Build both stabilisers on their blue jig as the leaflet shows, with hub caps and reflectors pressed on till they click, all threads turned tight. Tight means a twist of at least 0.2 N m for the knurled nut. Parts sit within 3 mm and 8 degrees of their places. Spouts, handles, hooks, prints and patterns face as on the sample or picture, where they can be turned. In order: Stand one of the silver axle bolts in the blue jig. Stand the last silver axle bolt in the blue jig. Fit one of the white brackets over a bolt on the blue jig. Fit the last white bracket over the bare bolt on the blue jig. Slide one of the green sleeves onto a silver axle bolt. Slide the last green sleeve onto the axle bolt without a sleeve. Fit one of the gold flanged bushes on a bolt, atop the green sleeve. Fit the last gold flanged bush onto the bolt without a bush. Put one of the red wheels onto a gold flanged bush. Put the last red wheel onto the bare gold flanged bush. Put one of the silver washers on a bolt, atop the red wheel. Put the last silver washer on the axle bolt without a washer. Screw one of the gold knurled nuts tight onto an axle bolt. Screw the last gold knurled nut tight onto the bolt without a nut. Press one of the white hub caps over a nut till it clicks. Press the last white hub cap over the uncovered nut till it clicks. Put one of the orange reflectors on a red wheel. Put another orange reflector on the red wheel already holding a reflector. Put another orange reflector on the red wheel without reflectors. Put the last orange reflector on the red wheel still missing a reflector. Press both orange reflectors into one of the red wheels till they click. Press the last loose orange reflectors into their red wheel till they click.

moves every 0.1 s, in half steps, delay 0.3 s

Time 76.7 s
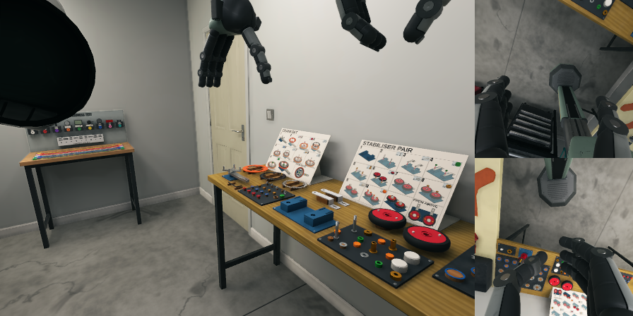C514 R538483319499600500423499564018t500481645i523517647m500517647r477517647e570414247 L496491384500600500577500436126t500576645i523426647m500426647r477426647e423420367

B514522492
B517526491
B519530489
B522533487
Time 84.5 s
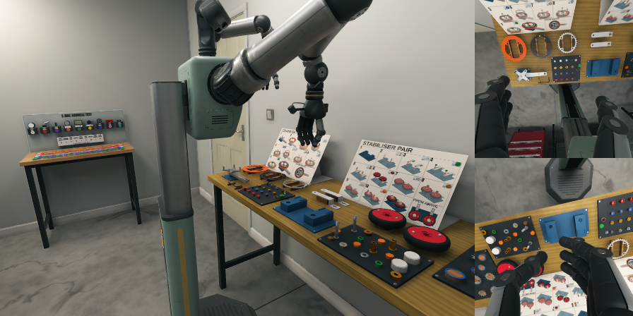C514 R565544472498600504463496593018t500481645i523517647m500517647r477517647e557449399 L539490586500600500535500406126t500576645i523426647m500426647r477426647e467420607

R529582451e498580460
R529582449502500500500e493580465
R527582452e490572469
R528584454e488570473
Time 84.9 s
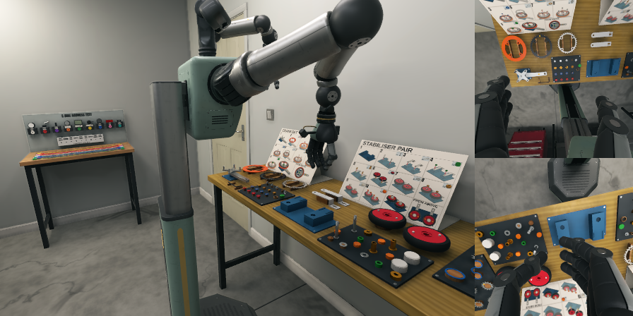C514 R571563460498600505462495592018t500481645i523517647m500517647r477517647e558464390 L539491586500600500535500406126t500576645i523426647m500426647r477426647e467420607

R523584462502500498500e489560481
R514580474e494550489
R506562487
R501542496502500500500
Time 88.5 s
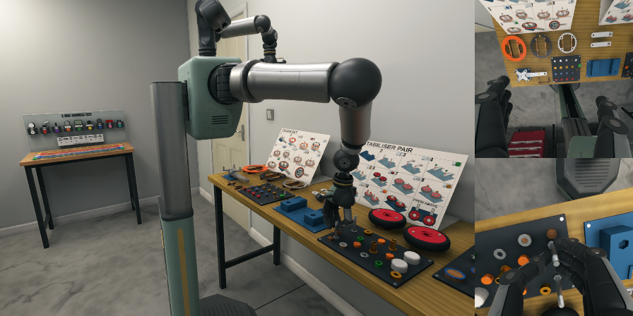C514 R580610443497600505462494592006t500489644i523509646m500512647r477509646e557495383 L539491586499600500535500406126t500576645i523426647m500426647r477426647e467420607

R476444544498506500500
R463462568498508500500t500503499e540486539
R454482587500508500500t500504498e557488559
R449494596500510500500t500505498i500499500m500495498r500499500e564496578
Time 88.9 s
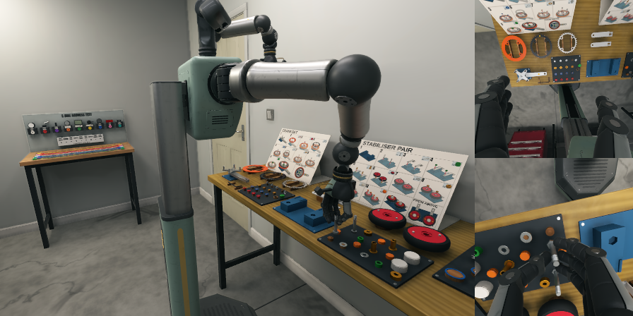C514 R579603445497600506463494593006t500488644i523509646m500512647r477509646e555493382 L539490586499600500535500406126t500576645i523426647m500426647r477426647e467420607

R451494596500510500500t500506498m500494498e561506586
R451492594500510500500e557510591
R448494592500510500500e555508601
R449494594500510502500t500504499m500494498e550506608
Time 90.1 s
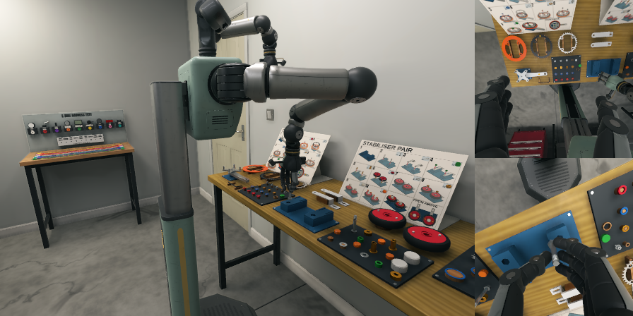C514 R551597501498600505482494598007t500488645i523508645m500512647r477508645e583495437 L539491587499600500535500406126t500576645i523426647m500426647r477426647e467420607

hold
Rt500501499
hold
Rm500498499
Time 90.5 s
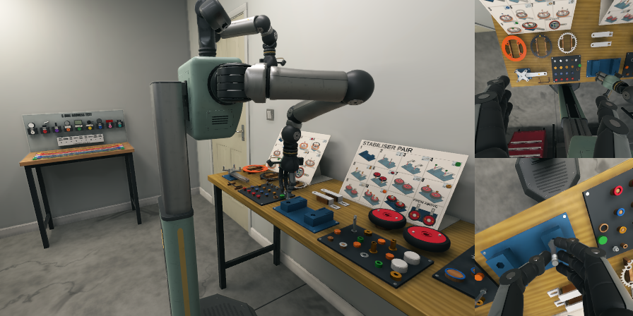C514 R550598503498600505483495598007t500487645i523509646m500512647r477509646e583496441 L539491586500600500535500406126t500576645i523426647m500426647r477426647e467420607

hold
R499500496t500502499m500497499
Rt500504499i500499500m500496499r500499500
hold
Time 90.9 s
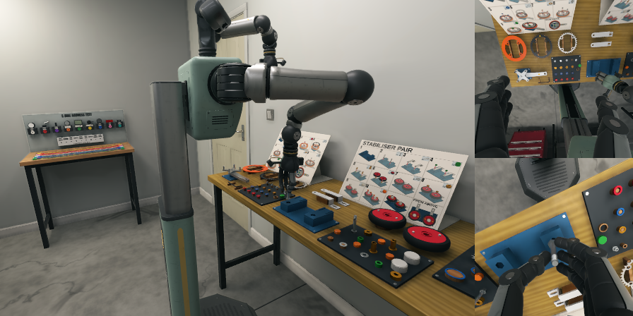C514 R550598503498600505483494598007t500487645i523510646m500512647r477510646e583496440 L539491586499600500535500406126t500576645i523426647m500426647r477426647e467420607

Rt500505498i500498499m500496498r500498499
R498498498t500503499i500499500r500499500
Rt500502499
R500502500502500500500t500501500m500496499
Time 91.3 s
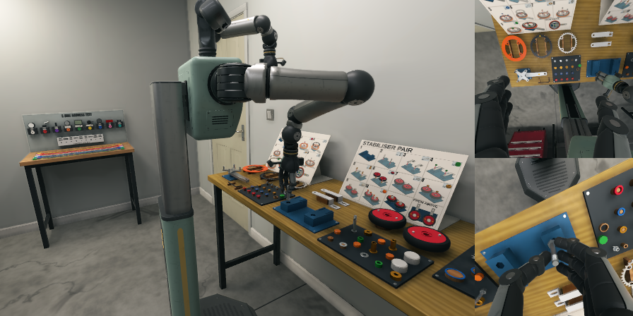C514 R550598503498600505483494598006t500488645i523510646m500512647r477510646e583496440 L539491586499600500535500406126t500576645i523426647m500426647r477426647e467420607

R501512506506500501500i500501500m500497499r500501500
R501518506507498503500t500501500
R500516502
R498514500502500500500
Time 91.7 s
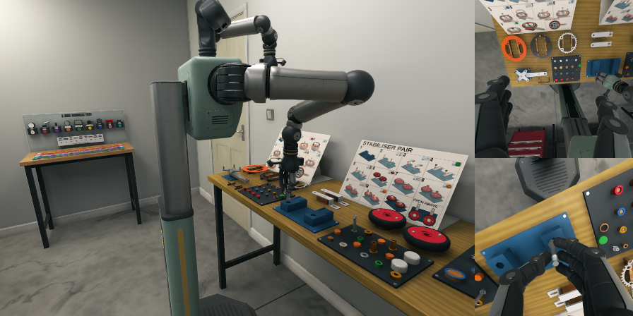C514 R550598503498600506483494598006t500488645i523509646m500512647r477509646e583496440 L539491586499600500535500406126t500576645i523426647m500426647r477426647e467420607

R498510500
R498506498
R498502498
hold
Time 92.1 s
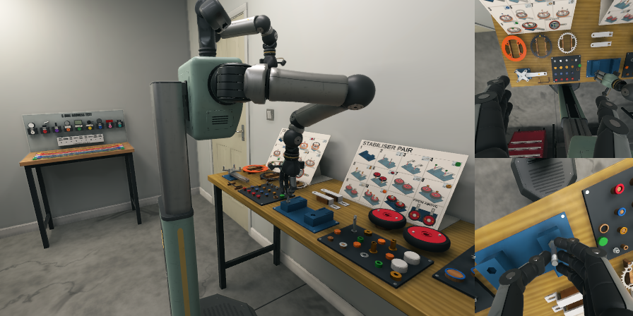C514 R551602504497600509482491598007t500487645i523510646m500512647r477510646e583500438 L539491586499600500535500406126t500576645i523426647m500426647r477426647e467420607

hold
Rt500501500m500499500
Rt500501500m500499500
R498496498t500499500i500501500m500501500r500501500
hold
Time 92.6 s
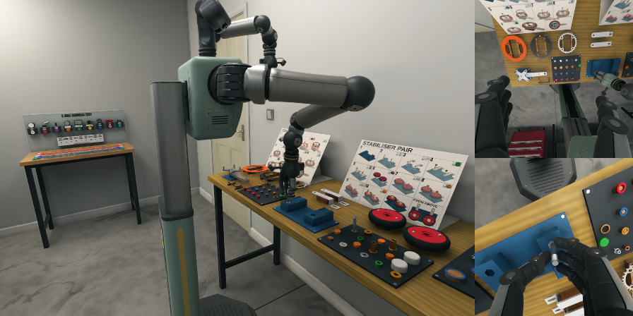C514 R550603504497600509482491598007t500487645i523510646m500512647r477510646e583500438 L539491586499600500535500406126t500576645i523426647m500426647r477426647e467420607

Rt500498500i500502500m500501500r500502500
Rt500498500i500502500m500502500r500502500
Rt500494500i500505500m500505500r500505500
Ri500506500r500506500
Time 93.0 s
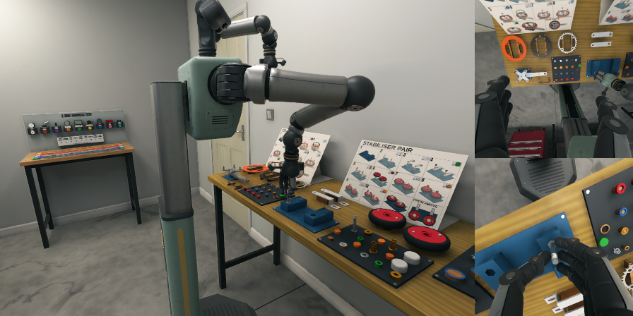C514 R550603504497600509482491598009t500487646i523510646m500513647r477510646e583500437 L539491586499600500535500406126t500576645i523426647m500426647r477426647e467420607

hold
Rm500501499
R498488498
R498472498e502474502
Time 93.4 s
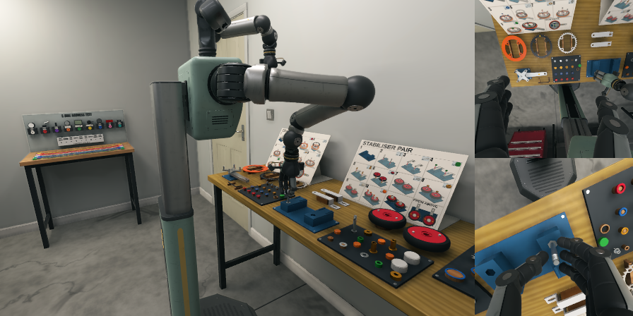C514 R550603504497600509482491598016t500483646i523514646m500517647r477514646e583500437 L539491586499600500535500406126t500576645i523426647m500426647r477426647e467420607

R505456491e501462492
R514446482498500500500
R533460461
R554484442498502500500
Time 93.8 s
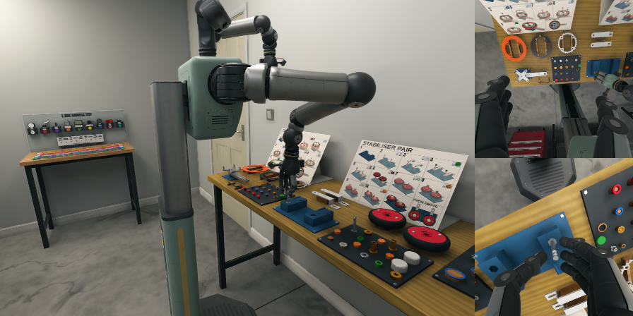C514 R551599504497600509482490598019t500481646i523517646m500518646r477517646e583498437 L539491586499600500535500406126t500576645i523426647m500426647r477426647e467420607

R567502428
R570506425500502498500
R567506428500502498500e472492419
R565506428e472492431
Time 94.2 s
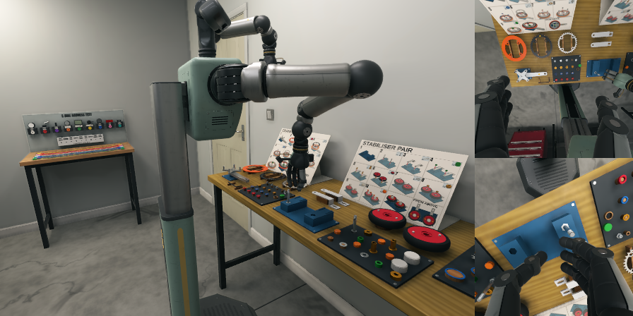C514 R560592494497600508483492598019t500481646i523517646m500518646r477517646e581491426 L539491587500600500535500406126t500576645i523426647m500426647r477426647e467421607

R567506428498502498500e471494437
R567506430e472500445
R567504430500504498500e471494454
R567504430e474496461
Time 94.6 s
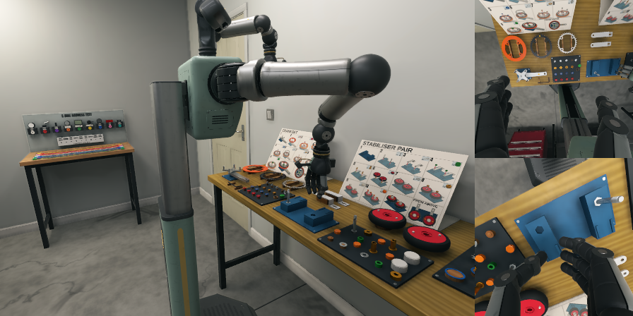C514 R575594478498600507484492598019t500481646i523517646m500518646r477517646e575490408 L539490586499600500535500406126t500576645i523426647m500426647r477426647e467420607

R565504432498502498500
R561504435
R544508451
R526512472
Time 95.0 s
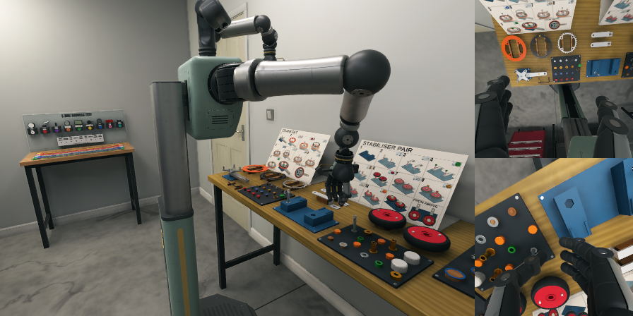C514 R590596462498600507487493599019t500481646i523517646m500518646r477517646e568489397 L539491586499600500535500406126t500576645i523426647m500426647r477426647e467420607

R510510488498502498500
R504504497
hold
R498498500500500500500
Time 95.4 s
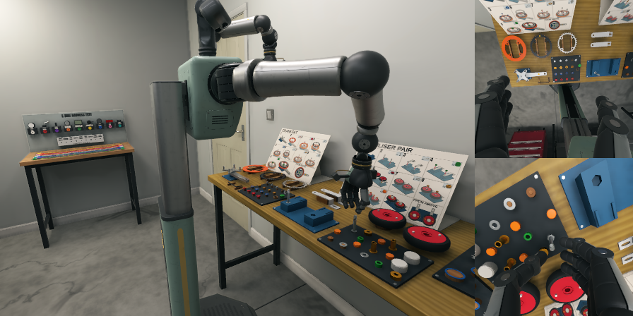C514 R598598453498600506487494599019t500481646i523517646m500518646r477517646e565490393 L539490586499600500535500406126t500576645i523426647m500426647r477426647e467420607

hold
hold
hold
hold
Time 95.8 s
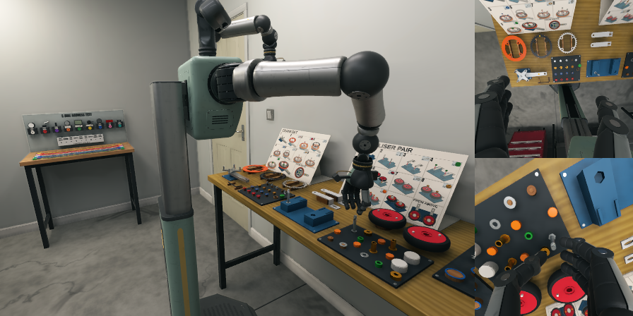C514 R599599452499600506488494599019t500481646i523517646m500518646r477517646e565490393 L539491586499600500535500406126t500576645i523426647m500426647r477426647e467420607

R496498503
hold
R496498503
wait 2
R498516500
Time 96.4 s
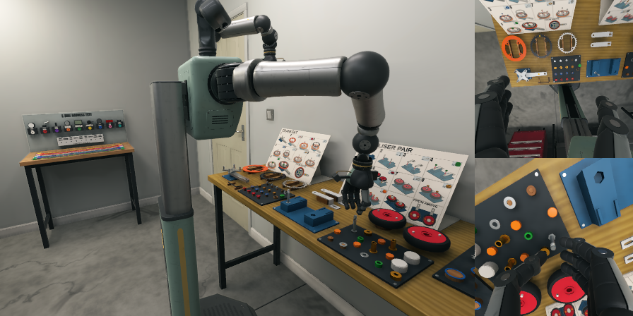C514 R599599452499600506488494599019t500481646i523517646m500518646r477517646e566490393 L539491586499600500535500406126t500576645i523426647m500426647r477426647e467420607

R498536502t500503499i500499500m500499500r500499500
R498546500t500507499i500496500m500496500r500496500
R500546500
R498532500502500500500i500496501m500496501r500496501
R496514501t500503500i500496500m500496500r500496500
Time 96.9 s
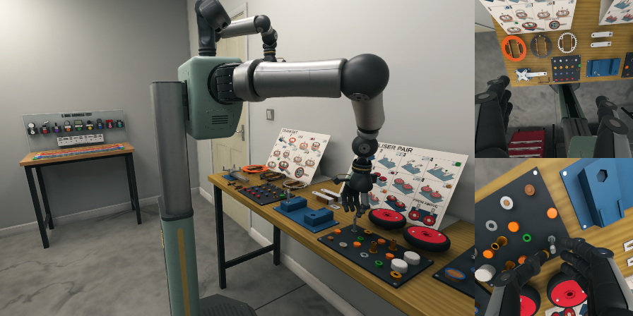C514 R599603453499600505488494599019t500481645i523517646m500518646r477517646e566492394 L539490586499600500535500406126t500576645i523426647m500426647r477426647e467420607

Rt500502500i500499500m500499500r500499500
Rt500506498i500498499m500497499r500498499
Rt500509496i500496498m500496498r500496498
Rt500510496m500494498
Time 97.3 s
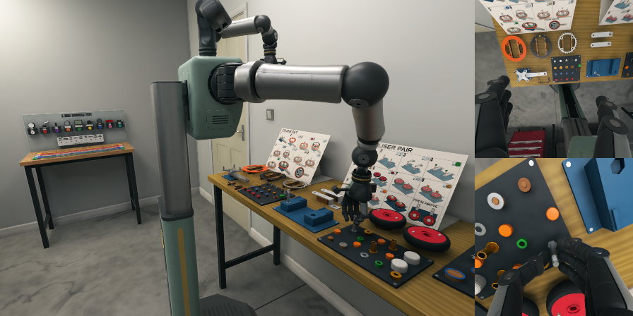C514 R599610453499600506488494599009t500487645i523513647m500513647r477513647e567495396 L539491586499600500535500406126t500576645i523426647m500426647r477426647e467420607

Ri500496499r500496499
R498496500t500506497m500492497
R498492500t500505498m500491497
R496478501e502488502
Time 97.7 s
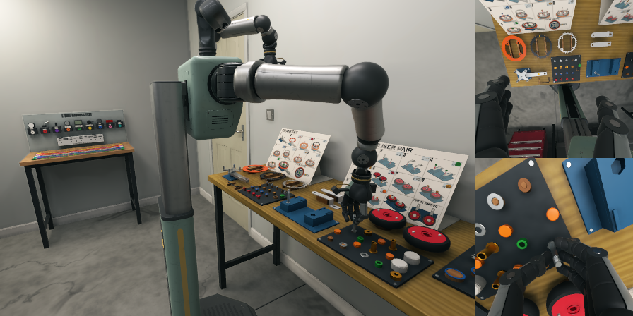C514 R599610452499600506488494599005t500491643i523509645m500514647r477509645e567495396 L539490586499600500535500406126t500576645i523426647m500426647r477426647e467420607

R489464506500504498500t500504499e497480494
R459462524500514500500t500503499i500501500m500492497r500501500
R427468543500526500500m500494498
R413472553500532500500t500503499i500501501r500501501
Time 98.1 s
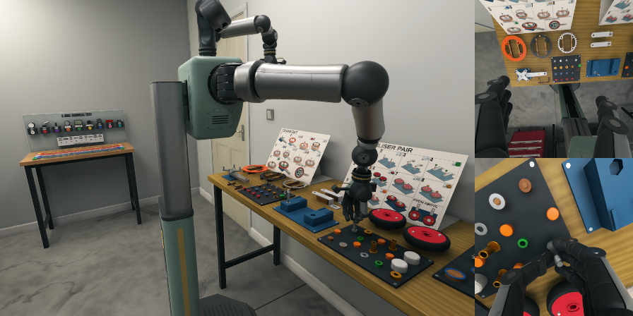C514 R599608452499600506488494599005t500491643i523507645m500514647r477507645e567494395 L539490586499600500535500406126t500576645i523426647m500426647r477426647e467420607

R409474553500534500500t500502500i500501501r500501501
R411474553500534500500m500493498
R416476550500532502500i500501500m500495498r500501500e523498535
R440490535500522502500t500501499e521498533
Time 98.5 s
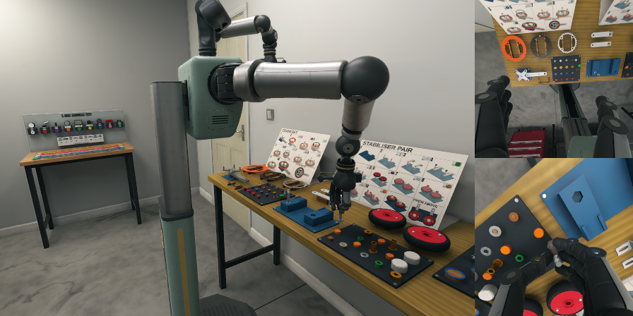C514 R586601460501600506504493600006t500491644i523508645m500514647r477508645e566493394 L539490586499600500535500406126t500576645i523426647m500426647r477426647e467420607

R466502519500512500500m500496499
R481504509500506500500t500501500i500501501m500497499r500501501
R490502503500504502500t500501500
Rt500502499m500495498
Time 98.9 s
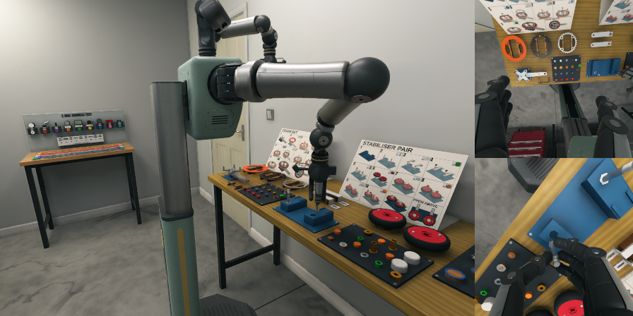C514 R570597471502600506526493596006t500489645i523509646m500513647r477509646e570493400 L539491586499600500535500406126t500576645i523426647m500426647r477426647e467420607

Rt500502499m500496499
hold
Rm500497499
Rt500501500
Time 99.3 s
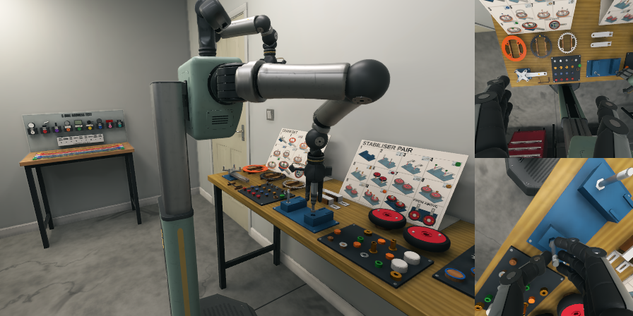C514 R568598472502600506529494595007t500489645i523510646m500513647r477510646e571493402 L539491586499600500535500406126t500576645i523426647m500426647r477426647e467420607

R498502500500496500500
R500506500498492500500
R500512500498492500500
R498514500498492500500i500501500m500498499r500501500
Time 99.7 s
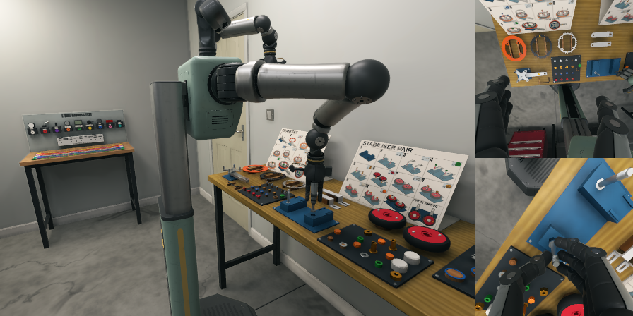C514 R568598472502600506529494595007t500489645i523510647m500513647r477510647e571493402 L539491586499600500535500406126t500576645i523426647m500426647r477426647e467420607

R498514500
R500512500
R498510500
R498508500
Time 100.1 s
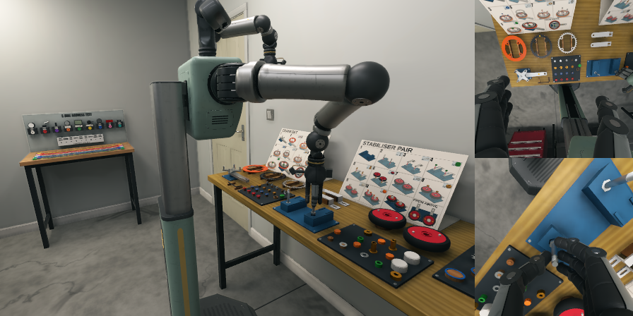C514 R568601472501600505524495597007t500488645i523510647m500513647r477510647e572495403 L539491586499600500535500406126t500576645i523426647m500426647r477426647e467420607

R498504500
hold
hold
Rt500501500m500499500
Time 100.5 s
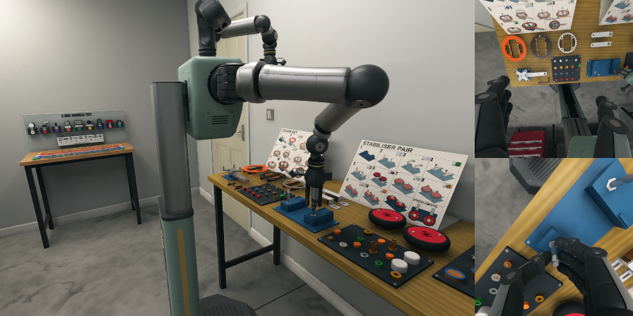C514 R568603472501600505523495597007t500488645i523511647m500513647r477511647e572496404 L539491586499600500535500406126t500576645i523426647m500426647r477426647e467420607

Rt500501500m500500501
Rt500499500i500501500m500501500r500501500
R498498500
Rt500498500i500502500m500501499r500502500
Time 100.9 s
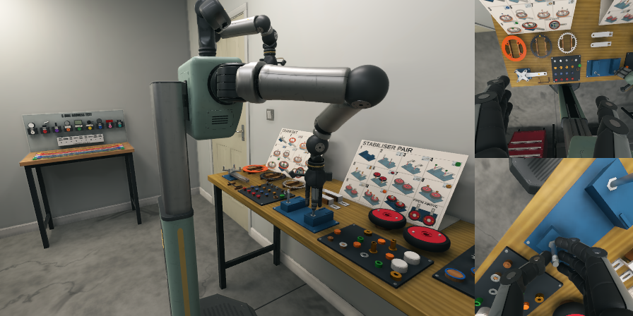C514 R568603472501600505523495597007t500488645i523511647m500513647r477511647e572496404 L539491586499600500535500406126t500576645i523426647m500426647r477426647e467420607

Rt500498500i500502500m500502500r500502500
Rt500494500i500505500m500505500r500505500
Rt500494500i500505500r500505500
Rm500503500
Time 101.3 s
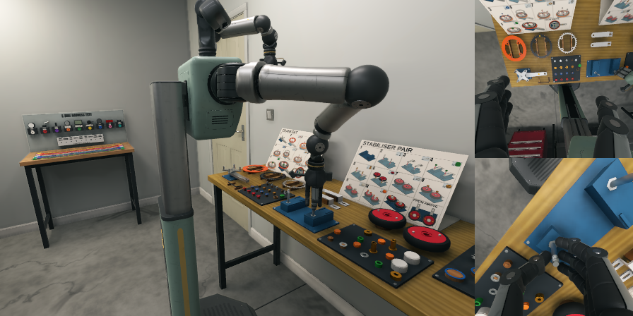C514 R568603472501600505523495597009t500487645i523512647m500514647r477512647e572496404 L539491586499600500535500406126t500576645i523426647m500426647r477426647e467420607

Rm500500499
R498486498m500499500
R498468498t500500499m500498500
R498448502500498500500t500497499i500503500m500502500r500503500
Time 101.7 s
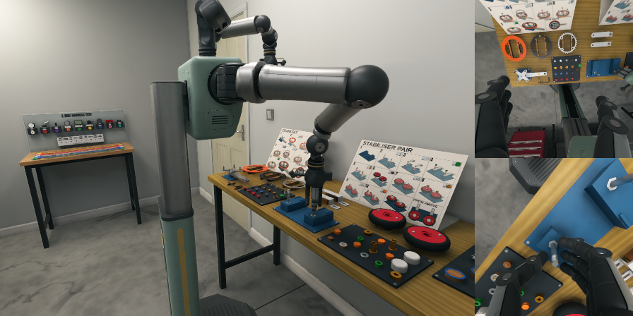C514 R568603472501600505523495597019t500482646i523516647m500518647r477516647e572496404 L539491586499600500535500406126t500576645i523426647m500426647r477426647e467420607

R499432504500494500500t500494500i500506500m500506500r500507500
R502444514498484498500t500491500i500509500m500509500r500509500e508468513
R508478525498472498500e517482532
R511504533500464500500e519494538
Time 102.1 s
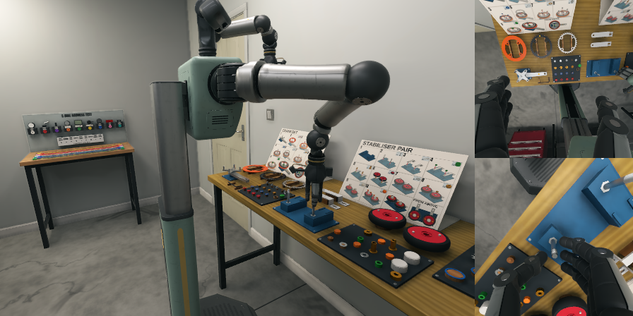C514 R568599472501600505523495597019t500481645i523517647m500517647r477517647e572493402 L539491586499600500535500406126t500576645i523426647m500426647r477426647e467420607

R511510533500462500500
R511508533500462498500
R511506533500464498500
R509508533500464498500
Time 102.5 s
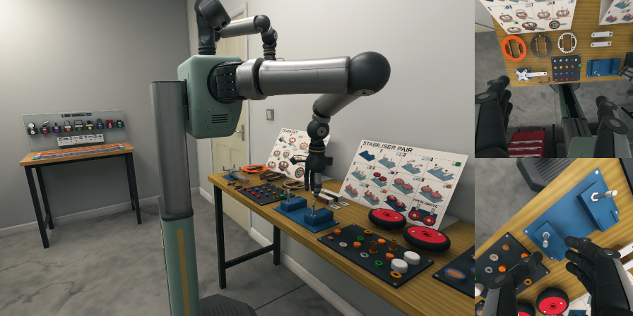C514 R570591477500600505504495600035t500473645i523526647m500526647r477526647e574489407 L539491586499600500535500406126t500576645i523426647m500426647r477426647e467420607

R509508533500462498500
R511508533500462498500
R513508533502464500500
R510508531502464500500e509500535
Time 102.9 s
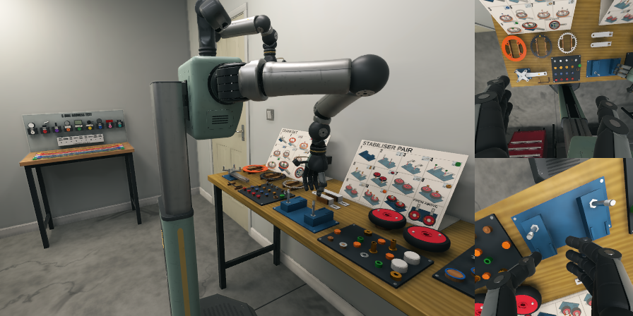C514 R573593485500600504476496597036t500472645i523526647m500526647r477526647e578489415 L539490586499600500535500406126t500576645i523426647m500426647r477426647e467420607

R510508531500464498500e512496541
R510508531500464498500e512498539
R511508533502464498500e509500535
R511508533502464498500
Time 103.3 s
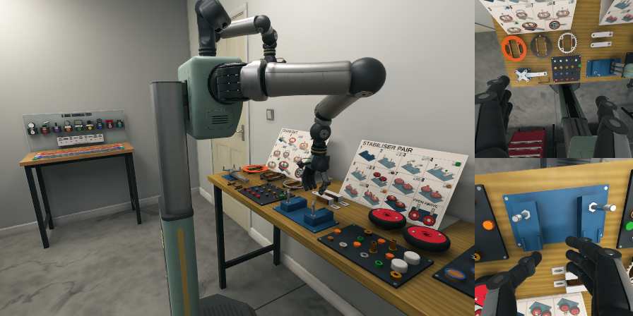C514 R575595491499600505453495588037t500472645i523527647m500526647r477527647e580490423 L539491586499600500535500406126t500576645i523426647m500426647r477426647e467420607

R511508533500462498500
R510508531500464500500
R510508531502464500500
R511508533502464498500
